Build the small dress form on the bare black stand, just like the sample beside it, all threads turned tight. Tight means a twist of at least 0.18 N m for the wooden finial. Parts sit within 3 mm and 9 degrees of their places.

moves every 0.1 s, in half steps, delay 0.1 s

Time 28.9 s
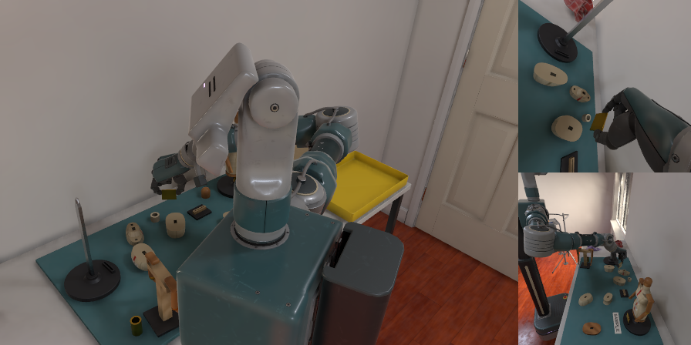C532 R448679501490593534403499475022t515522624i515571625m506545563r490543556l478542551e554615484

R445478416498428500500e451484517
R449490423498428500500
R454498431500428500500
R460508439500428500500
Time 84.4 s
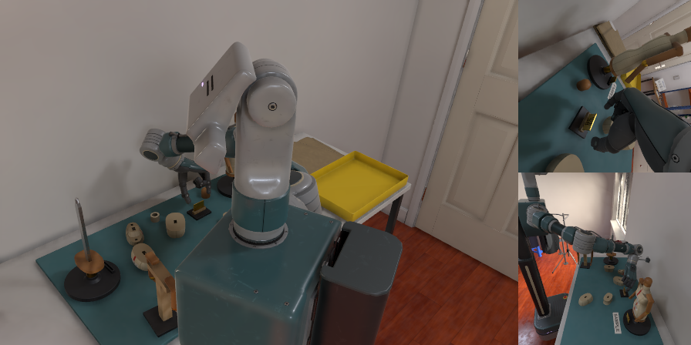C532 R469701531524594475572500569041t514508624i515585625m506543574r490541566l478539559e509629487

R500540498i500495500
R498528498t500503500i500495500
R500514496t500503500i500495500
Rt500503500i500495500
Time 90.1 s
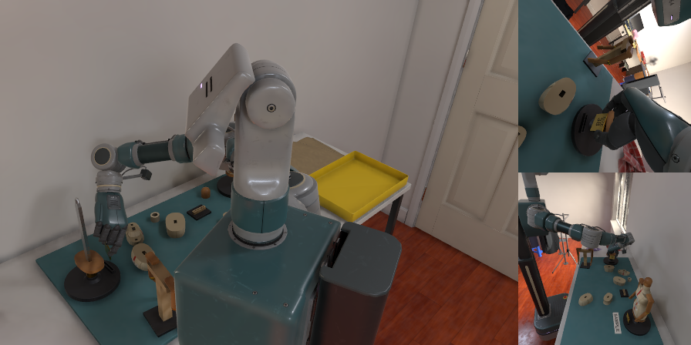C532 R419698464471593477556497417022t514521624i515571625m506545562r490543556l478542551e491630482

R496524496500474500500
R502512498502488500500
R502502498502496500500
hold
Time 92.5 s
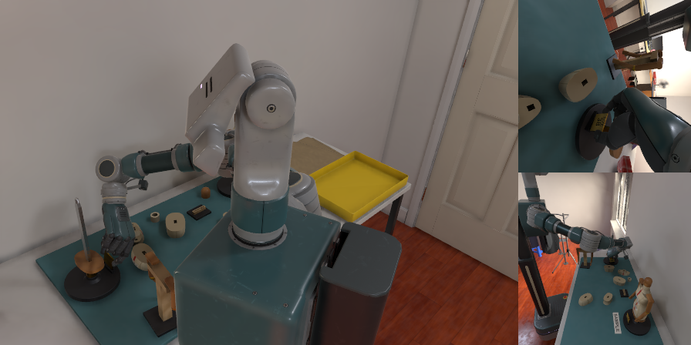C532 R420705465458586472570511430022t514521624i515571625m506545562r490543556l478542551e495634482

R502498496504500496500
R501498492508500493500
R499498492509498487500e473490490
R495498492507498482500e461490486
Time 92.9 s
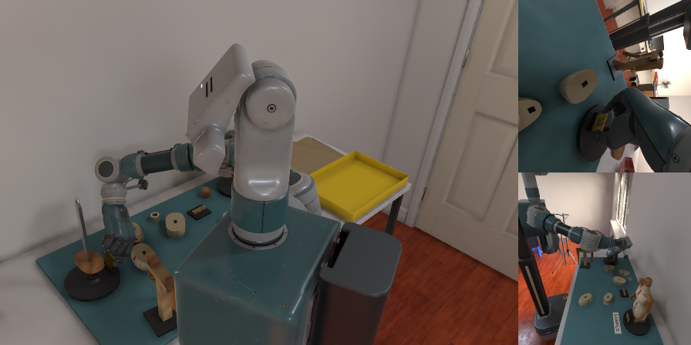C532 R420705465460588475570512430022t514521624i515571625m506545562r490543556l478542551e495633482

R493500492505500480500
R492502494505500480500
R494502496503500484500
R496502498499500490500
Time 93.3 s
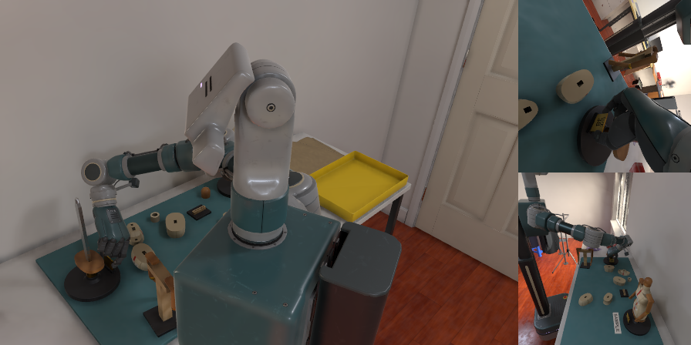C532 R419706464474594478572504431022t514521624i515571625m506545562r490543556l478542551e485632478

R498504498496500494500
R500506500
R500506500
hold
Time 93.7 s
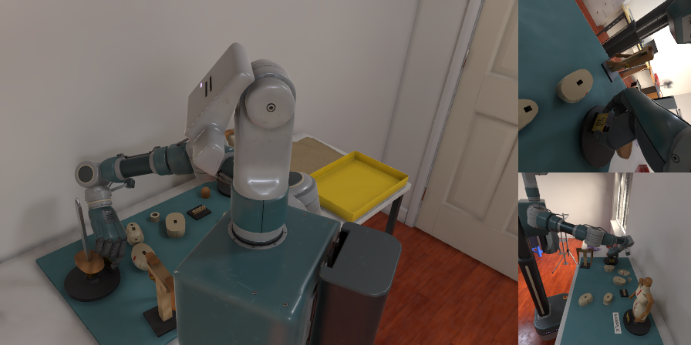C532 R418707464478595477572500431022t514521624i515571625m506545562r490543556l478542551e482634476

hold
hold
hold
hold
Rt500507499i501493499
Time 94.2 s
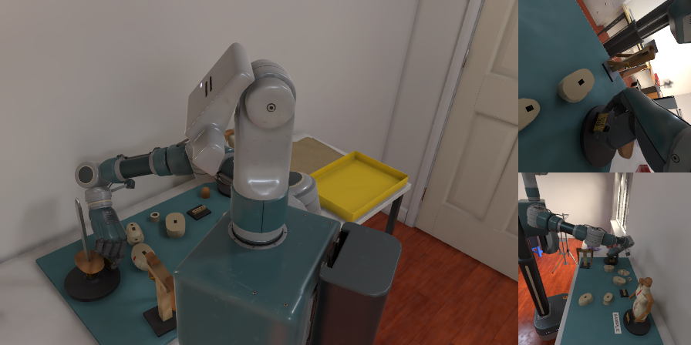C532 R418708464478595477572500431022t514521624i515571625m506545562r490543556l478542551e482634476

Rt500499500i500499500
Ri500501500
Rt500498500i500501500
Rt500498500i500502500
Rt500497500i500502500
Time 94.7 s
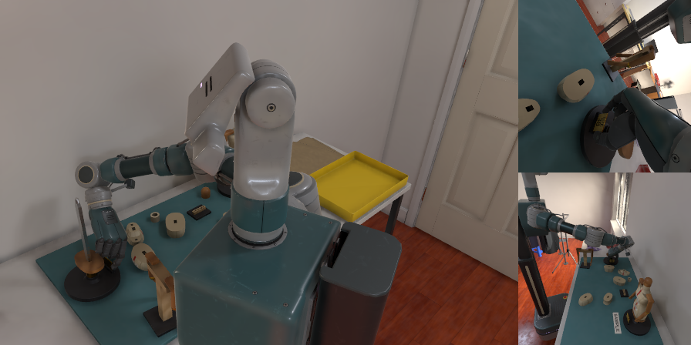C532 R418708464478595477572500431025t514519624i514573625m506545562r490543556l478542551e482634476

Rt500493500i500508500m500499504r500499502l501498502
Rt501494500m500498507r500498506l500499503
Rt501496500m500498508l501498505
Rm500500506r500499503l500499503
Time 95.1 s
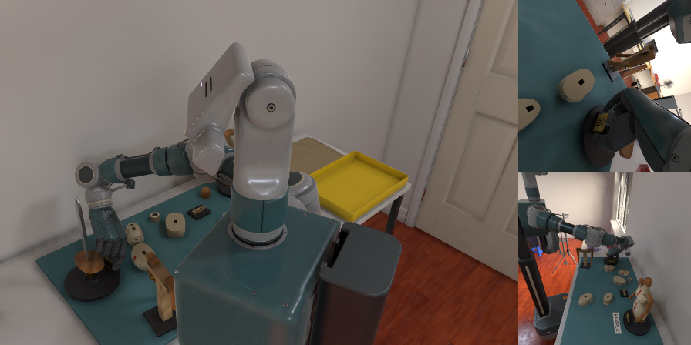C532 R418708464478595477572500431034t514513624i514580625m506543567r490541560l478541554e482634476

Rm500501505r500500502l500500502
Rr500500502l500500502
R502490498r500501503
R502474498502498498500m500500501r500500502
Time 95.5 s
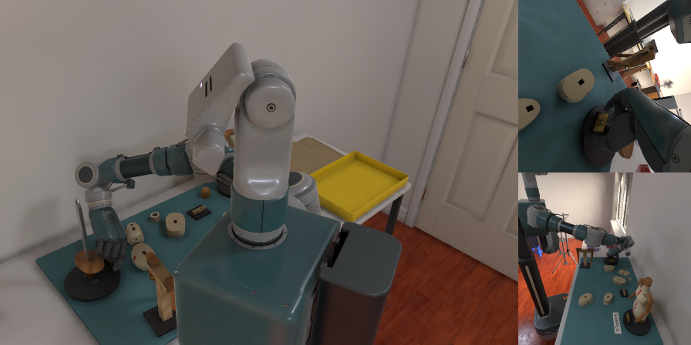C532 R418708464478595477572500431035t515512624i514581625m506543573r490540563l478540557e482634476

R509458509506492496500r500500502l500500502
R521452523511482491500
R532454536515476487500l501500501
R534456540517474487500l501499501e494464502
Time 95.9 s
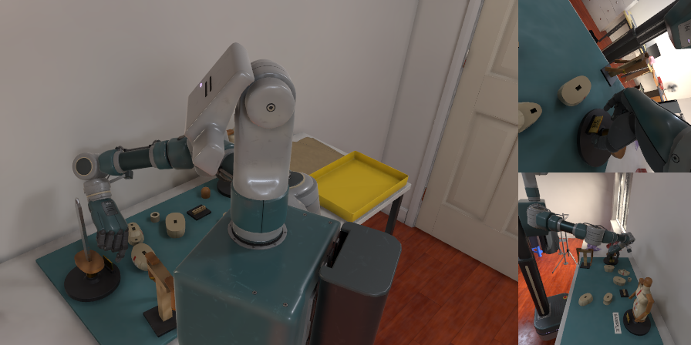C532 R420701467482596479576500436035t515512624i514581625m506543574r490541566l478540559e483630477

R530464534517478489500
R521474523513484491500
R511488511506490494500
R504494502
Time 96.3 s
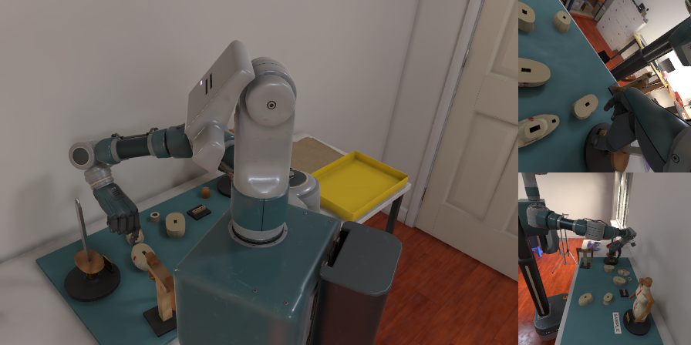C532 R427693475493599488586500449035t515512624i514581625m506543574r490541566l479539560e482623478

hold
hold
Ri501502500m500500501
Rt500495501i502508501m499501512
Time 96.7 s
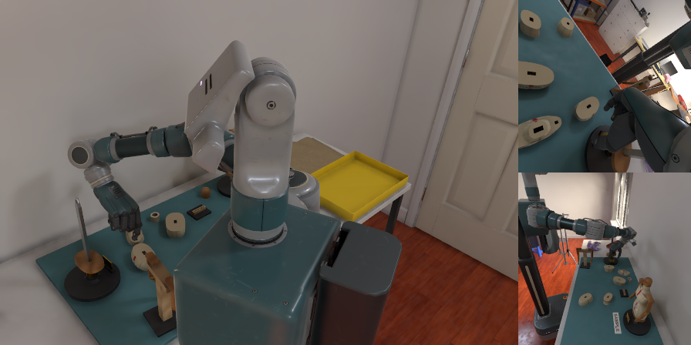C532 R427693475494599488587500450035t515512624i514581625m506543574r490541566l479539560e482623478

Rt500486501i505516501m498515535
Rt500479499i506518500m499537547
Rt500481498i506516498m501558537
Ri505509498m502543518
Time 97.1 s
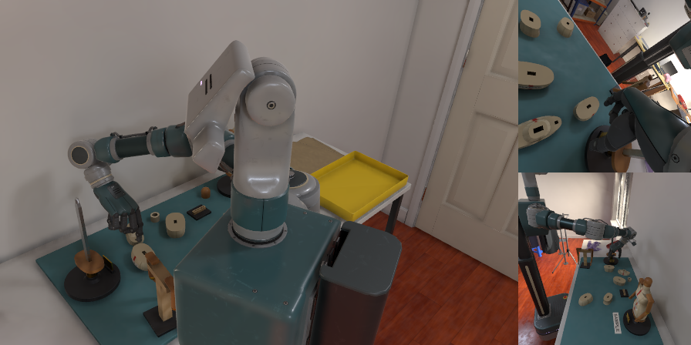C532 R427693475494599488587500450072t515495625i520599626m504565617r490541566l479539560e482623478

Rm501528502
Rm500512499
Rm500507499
hold
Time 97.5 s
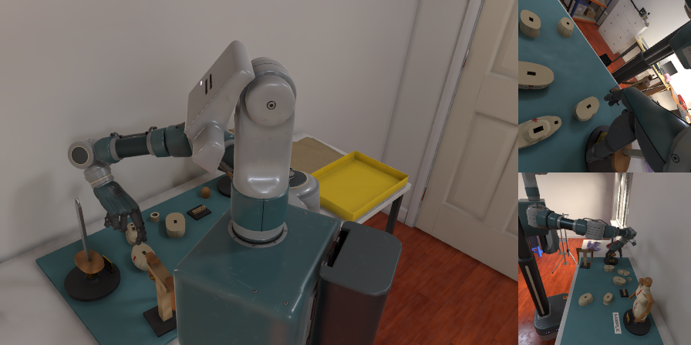C532 R427693475494599488587500450096t515488623i524605624m506605625r490541566l479539560e482623478

hold
hold
hold
hold
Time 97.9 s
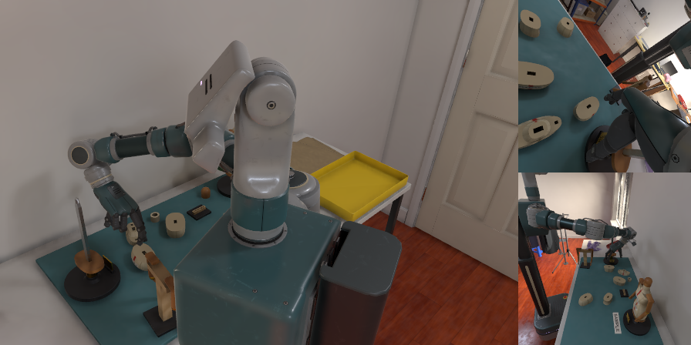C532 R427693475494599488587500450096t515488623i524605624m506606625r490541566l479539560e482623478

R508500506506492496500t500507502i500498501m500498500
R519502517514482493500t500510502i500492501m500492500
R538506540525468490500i500489501m500488500
R556510562533458488500t500505500i500495500m500495500
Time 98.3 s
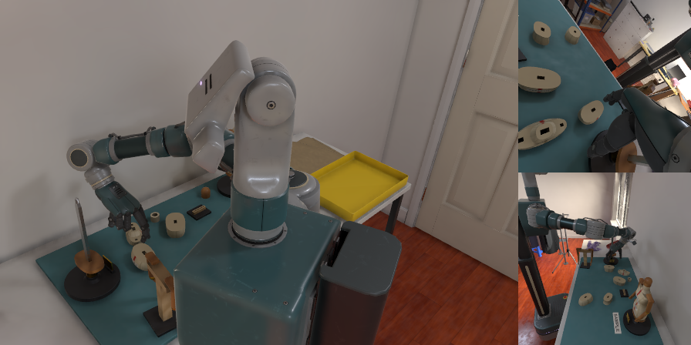C532 R429694478498600495591500458090t515495625i524600626m506601625r490541566l479539560e482623478

R567512576537454488500t500503500i500497500m500495500e529478518
R569512579539452490500t500499500i500501500m500499500
R569512579540450495500t500504501i500497500m500496500r500500499l500500499
R567514574540452499500t500501500i500499500m500499500r500499500l500501500
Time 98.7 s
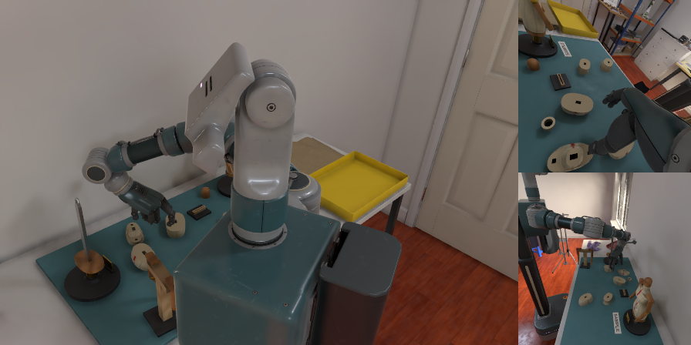C532 R445697498501597525600500496082t515498625i524595626m506595625r490541566l479539560e492618483

R556522558534462500500t500503500m500498500
R542528541526472502500t500507500i500497500m500496500r500500498l500500498
R523532521516482501500t500499500i500499500m501500500r500501500l500499500
R510530507508490501500t500501500i500499500m500499500
